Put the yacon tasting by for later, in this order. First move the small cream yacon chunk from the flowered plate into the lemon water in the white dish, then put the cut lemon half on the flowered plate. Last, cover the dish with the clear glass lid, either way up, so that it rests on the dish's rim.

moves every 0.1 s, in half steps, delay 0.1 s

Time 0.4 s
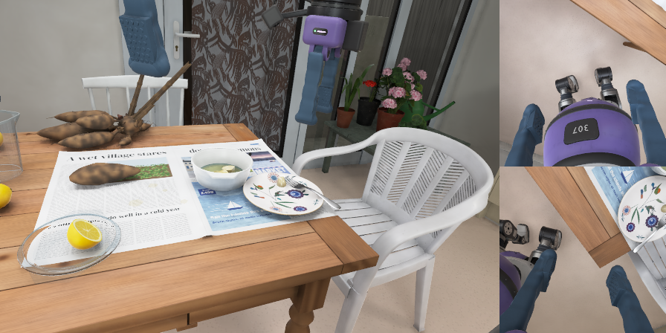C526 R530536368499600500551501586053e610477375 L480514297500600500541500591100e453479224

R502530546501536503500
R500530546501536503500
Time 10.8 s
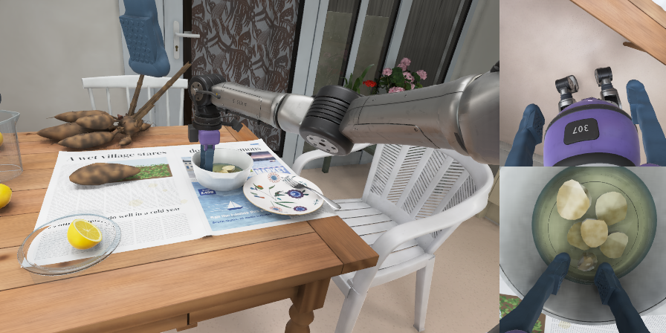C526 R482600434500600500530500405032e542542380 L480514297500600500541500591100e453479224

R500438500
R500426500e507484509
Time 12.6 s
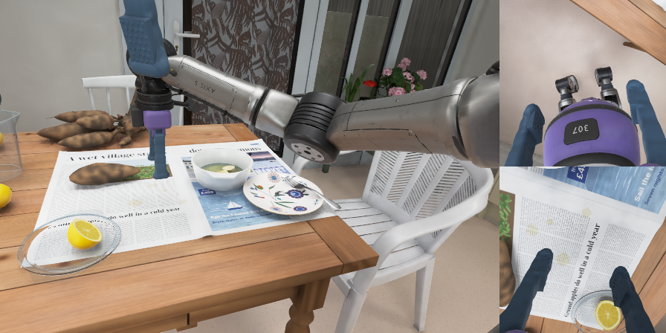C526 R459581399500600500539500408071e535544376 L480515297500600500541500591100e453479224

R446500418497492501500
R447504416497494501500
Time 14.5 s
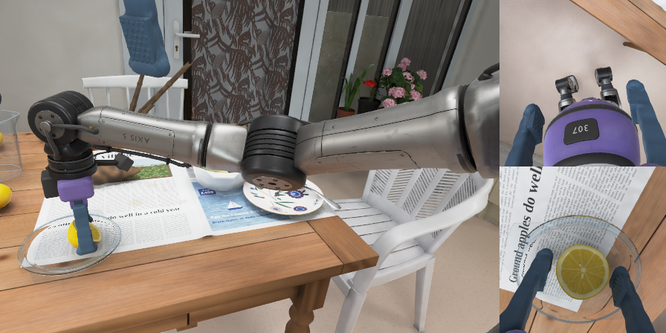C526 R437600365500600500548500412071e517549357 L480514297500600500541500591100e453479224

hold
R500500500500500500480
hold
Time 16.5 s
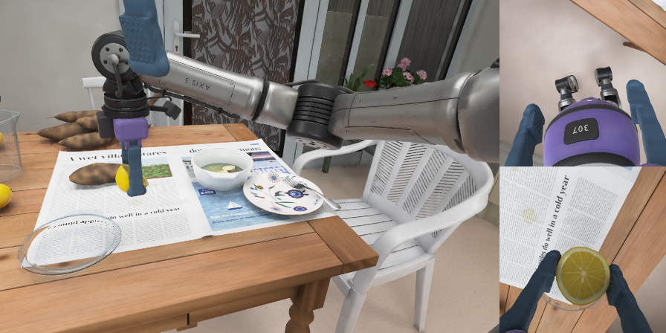C526 R459577377499600501548501412054e537539379 L480514297500600500541500591100e453479224

R593504553
R593502553
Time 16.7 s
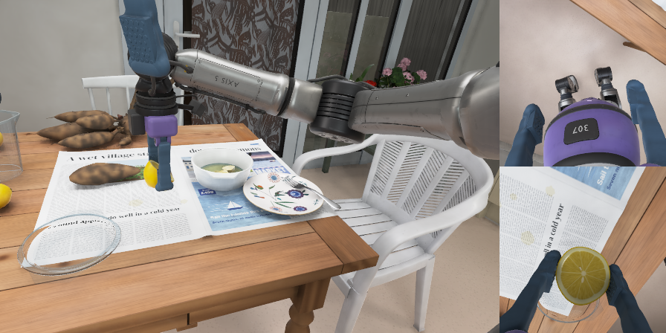C526 R469577383499600501548501412054e548538384 L480514297500600500541500591100e453479224

R594500554
R594500554
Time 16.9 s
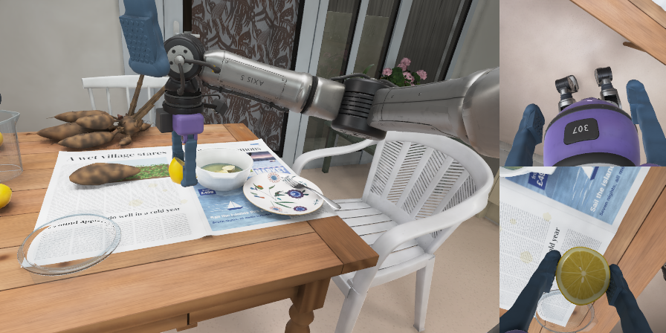C526 R479577389500600500548500412054e558537387 L480514297500600500541500591100e453479224

R593500553
R593500553
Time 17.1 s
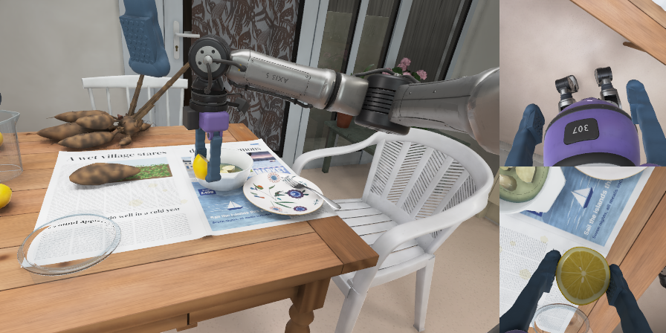C526 R490577395500600500548500412054e569534389 L480514297500600500541500591100e453479224

R593500553
R593502553
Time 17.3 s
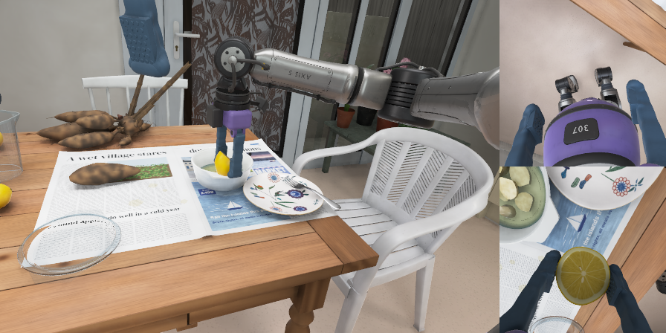C526 R500577400500600500548500412054e579530390 L480514297500600500541500591100e453479224

R593508553
R589522551
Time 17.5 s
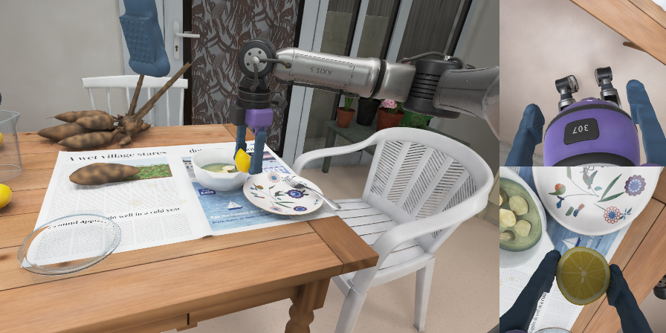C526 R510577406500600500548500412054e589525390 L480514297500600500541500591100e453479224

R584534547
R570540539
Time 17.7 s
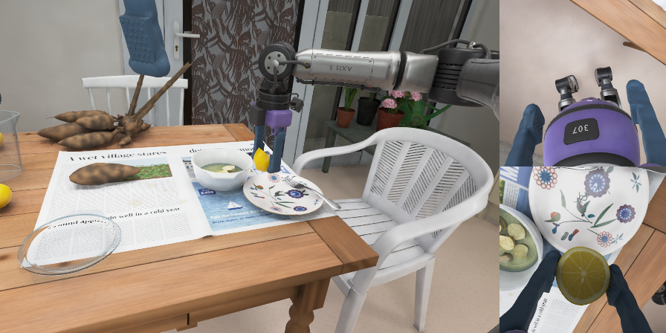C526 R520579412500600500548500412054e597519389 L480514297500600500541500591100e453479224

R555538530
R530524517
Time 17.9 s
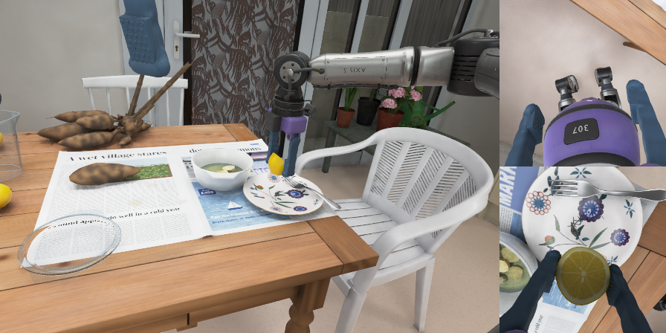C526 R528584416500600500548500412054e602514387 L480514297500600500541500591100e453479224

R510508507
hold
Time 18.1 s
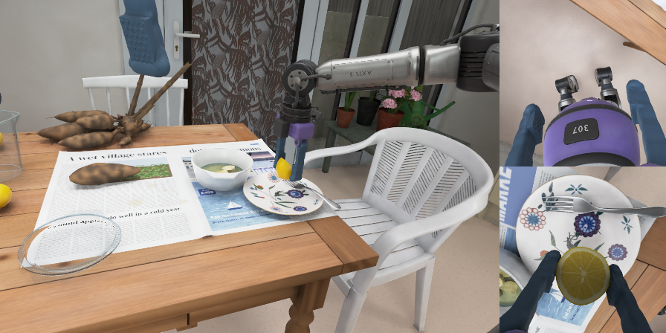C526 R532587419500600500548500412054e603512387 L480514297500600500541500591100e453479224

hold
hold
hold
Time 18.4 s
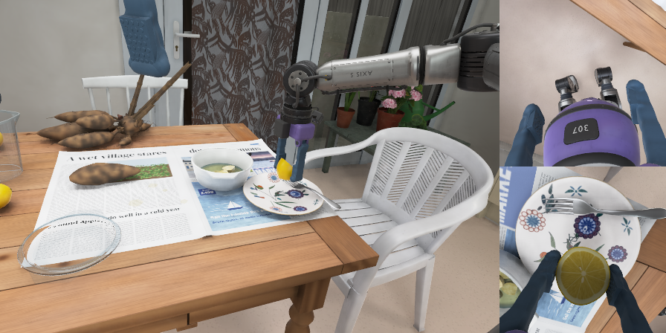C526 R532587419500600500548500412054e603512387 L480514297500600500541500591100e453479224

R498500499
R496500498
hold
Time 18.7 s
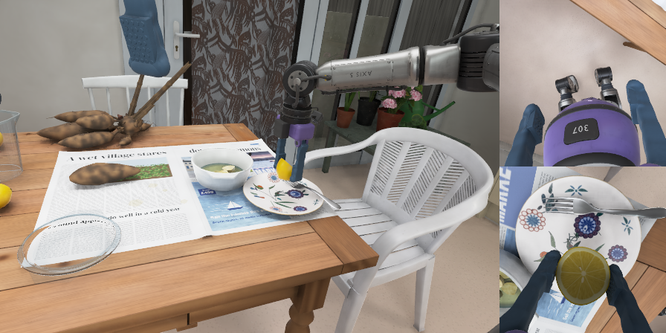C526 R532587419500600500548500412054e603512387 L480514297500600500541500591100e453479224

hold
hold
R500518500
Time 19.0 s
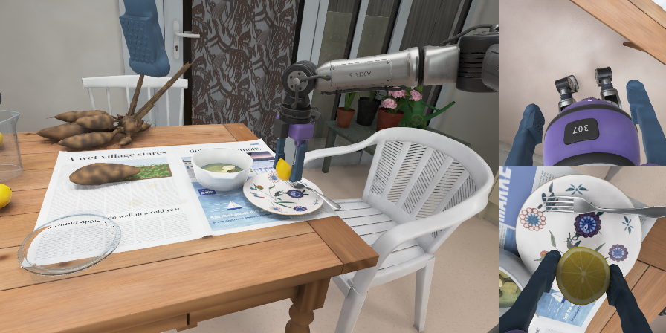C526 R532587418500600500548500412054e603513387 L480514297500600500541500591100e453479224

R500538500
R500546500
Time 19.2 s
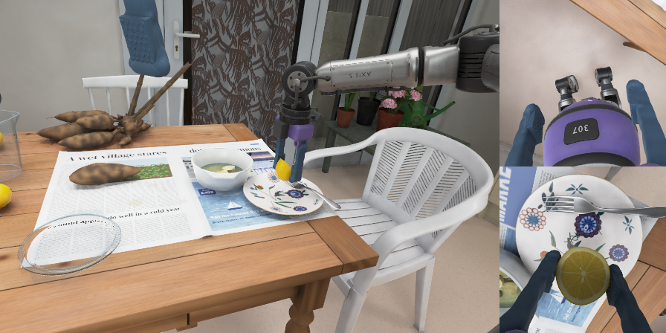C526 R532588418500600500548500412054e603513387 L480514297500600500541500591100e453479224

R500544500
R503536499
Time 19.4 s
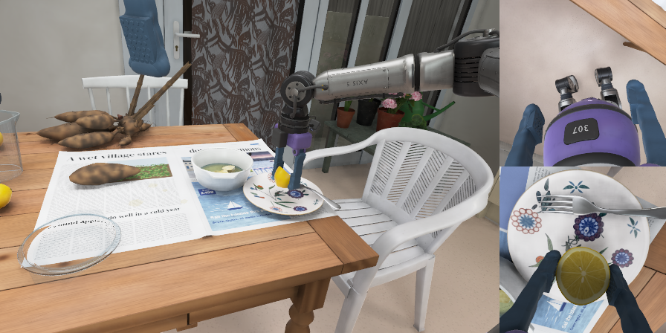C526 R532594418500600500548500412054e602515387 L480514297500600500541500591100e453479224

R501526498
R500516500
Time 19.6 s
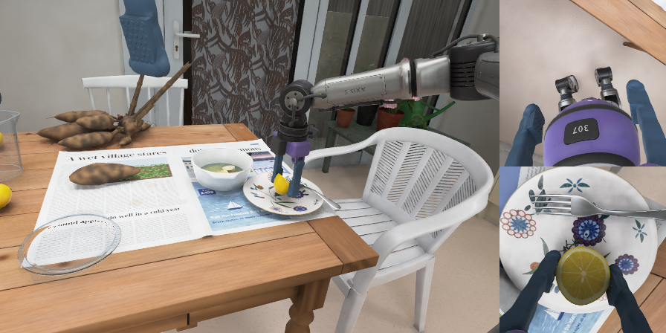C526 R532598418500600500548500412054e601516388 L480514297500600500541500591100e453479224

hold
hold
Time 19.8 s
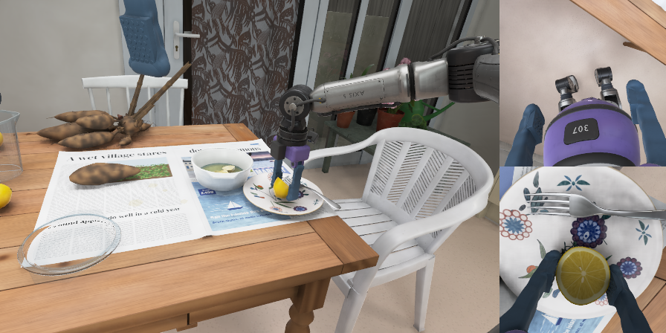C526 R532600418500600500548500412054e600517388 L480514297500600500541500591100e453479224

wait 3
R502498501
hold
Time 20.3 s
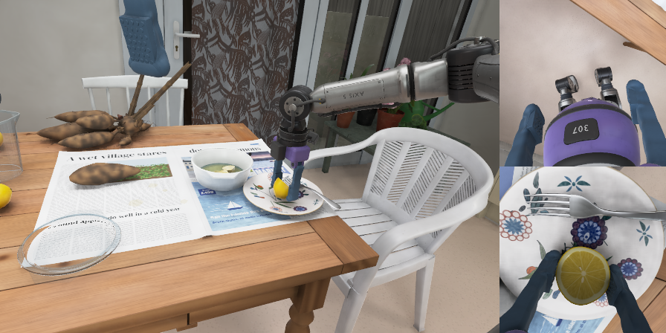C526 R532600418500600500548500412054e600517388 L480514297500600500541500591100e453479224

hold
hold
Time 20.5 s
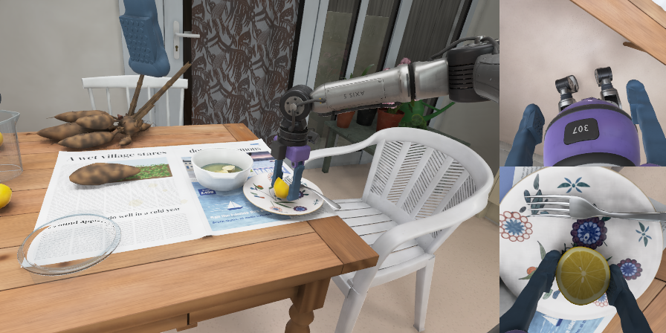C526 R532600419500600500548500412054e601517388 L480514297500600500541500591100e453479224

R500500500500500500518
hold
hold
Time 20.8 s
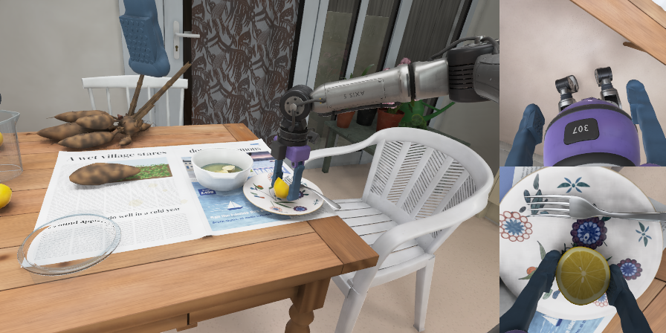C526 R532600419500600500548500412054e601517388 L480514297500600500541500591100e453479224

hold
hold
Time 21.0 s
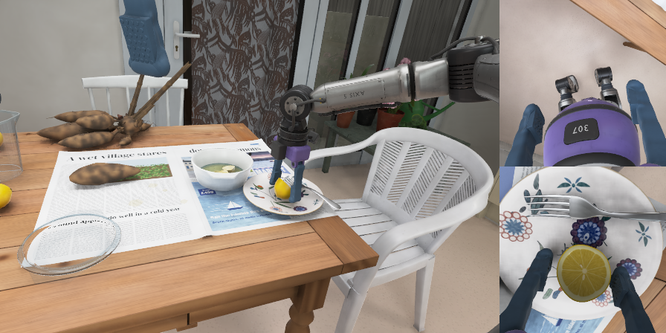C526 R532600419500600500548500412072e601517388 L480514297500600500541500591100e453479224

hold
R500466500
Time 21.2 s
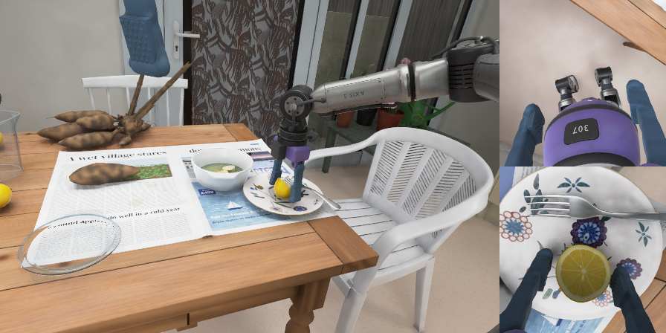C526 R532600419500600500548500412072e601517388 L480514297500600500541500591100e453479224

R498430499
R490414493503492503500
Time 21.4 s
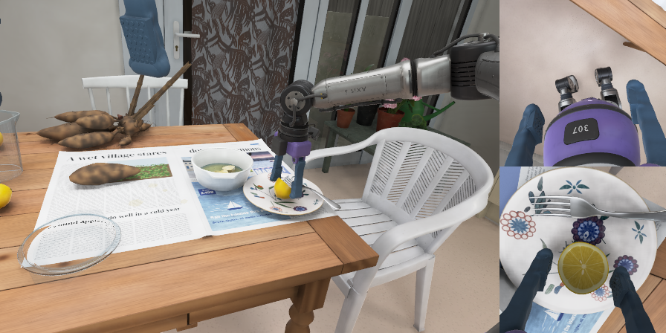C526 R532595419500600500548500412072e601516387 L480515297500600500541500591100e453479224

R477418483506484507500
R452450464508480508500
